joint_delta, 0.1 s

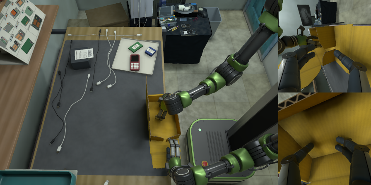R joints -33 15 83 -39 -113 -53, 524 -32 822, 25 -1 -97, 18 98 4, 57, tips 0 -38 146, 12 38 147, -12 35 146. L joints 20 3 95 30 -97 -109, 484 177 870, 7 -93 -37, 19 37 -91, 49, tips 0 33 146, 12 -33 146, -12 -32 147. Torso joints 637. Base. Camera 623 476 1890, 1 -51 -86, -100 -1 -1

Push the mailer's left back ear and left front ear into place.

R505493478508528510485t500500501i500490500m500500500 L496504495500503506499t500499500i500500500m500500500 T498 B500500500
